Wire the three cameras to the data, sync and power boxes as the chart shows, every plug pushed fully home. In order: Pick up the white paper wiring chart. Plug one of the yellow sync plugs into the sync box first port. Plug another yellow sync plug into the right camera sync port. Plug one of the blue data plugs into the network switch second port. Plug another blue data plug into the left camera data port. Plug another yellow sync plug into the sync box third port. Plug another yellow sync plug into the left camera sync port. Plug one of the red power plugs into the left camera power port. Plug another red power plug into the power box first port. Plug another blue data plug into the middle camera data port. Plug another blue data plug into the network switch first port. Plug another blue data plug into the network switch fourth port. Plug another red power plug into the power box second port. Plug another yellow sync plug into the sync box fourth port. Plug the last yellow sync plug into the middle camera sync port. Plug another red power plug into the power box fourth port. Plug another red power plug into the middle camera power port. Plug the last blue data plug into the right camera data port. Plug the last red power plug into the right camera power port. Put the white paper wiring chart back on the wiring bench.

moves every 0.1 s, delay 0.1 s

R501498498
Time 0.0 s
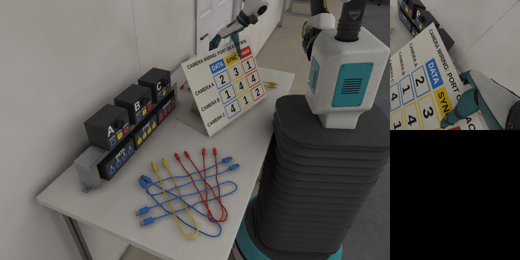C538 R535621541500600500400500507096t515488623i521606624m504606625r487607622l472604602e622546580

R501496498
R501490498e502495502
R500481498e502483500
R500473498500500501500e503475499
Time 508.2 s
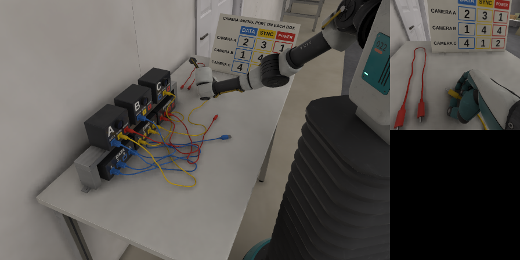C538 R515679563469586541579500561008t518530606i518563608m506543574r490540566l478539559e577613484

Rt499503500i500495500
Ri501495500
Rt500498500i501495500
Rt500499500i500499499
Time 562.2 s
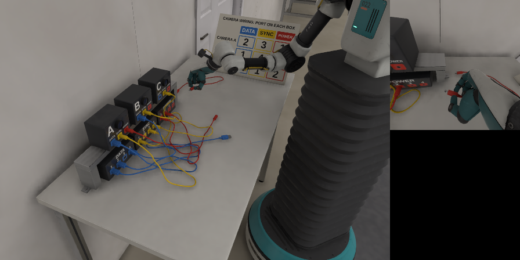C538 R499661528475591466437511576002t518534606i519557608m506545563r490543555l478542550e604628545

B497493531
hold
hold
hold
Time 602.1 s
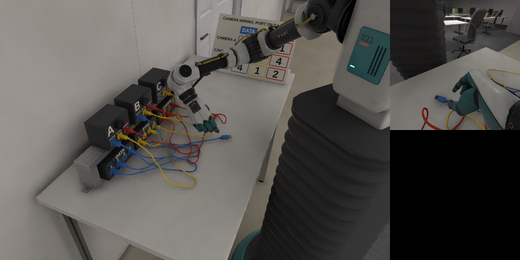C538 R521662467554583511520500402011t515528624i515564626m506544574r490540566l478539559e560602508

R499498498
hold
hold
hold
R511509501500499500500
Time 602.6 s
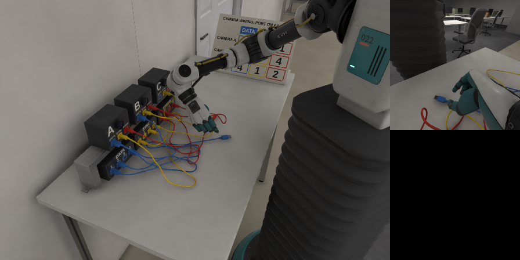C538 R521662466554583511520500402011t515528624i515564626m506544574r490540566l478539559e560602507

R520520503500498500500
R523524503
R517520502
R510515500
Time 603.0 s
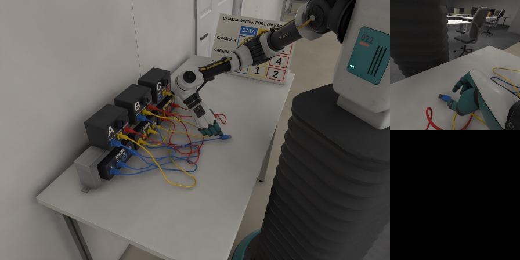C538 R528671468554583512522500402011t515528624i515564626m506544574r490540566l478539559e565605508

R504512500
R501508499
R499504499
R500501499
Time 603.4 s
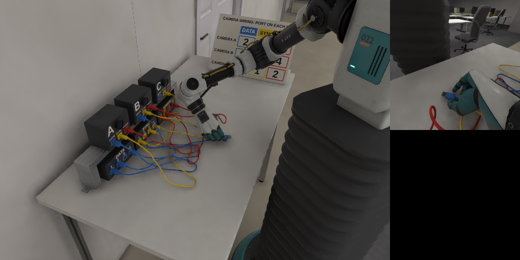C538 R529674468554583512522500402011t515528624i515564626m506544574r490540566l478539559e566607506

hold
hold
Rt499506500i500494500
hold
Rt499506500i501493500
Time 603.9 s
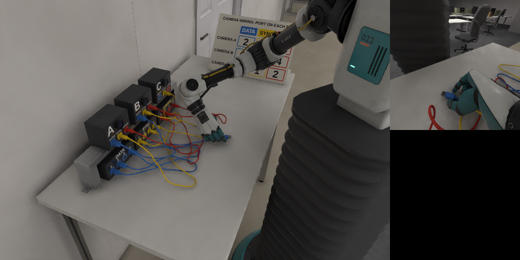C538 R529674468554583512522500402006t516531625i515561626m506544574r490540566l478539559e566608505

Rt499506500i501493500
Rt499505498i501494498
Rt500512496i502487495m500500498r500500498l501500498
Rt501520492i503481491m500500497r500500497
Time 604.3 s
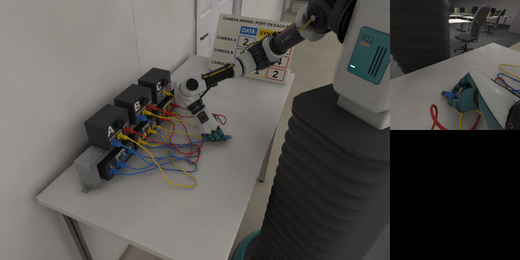C538 R529674468554583512522500402004t516532625i516559626m506544574r490540566l478539559e566608505

Rt501521492i503481492m500500497l501500497
Rt501522492i504481492m500500497r500500497
Rt501521493m500500497r500500497l500500498
Rm500500497r500500497l500500498
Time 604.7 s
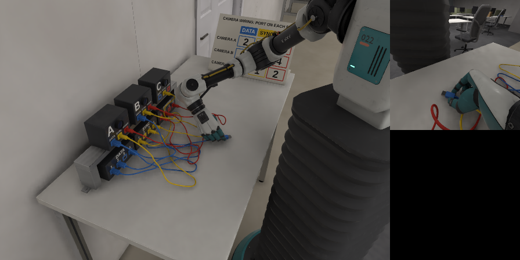C538 R529675468554583512522500402003t516534624i519558626m506544570r490540562l479539556e566608505

Ri499480492m500500497r500500497l500501498
hold
Rt502520492i500480491m500500497r500501497l500501498
hold
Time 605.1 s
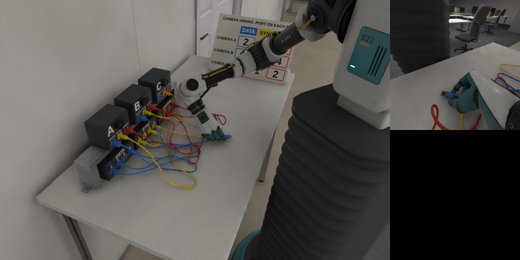C538 R529675468554583512522500402003t516534624i516558626m506544566r490540559l479540553e566608505

Rt502516495i503485494
Rt500505499i499495499m500500501r500500501l500500501
Rt500499500i498501500
Rt500497500i498503500r500499501
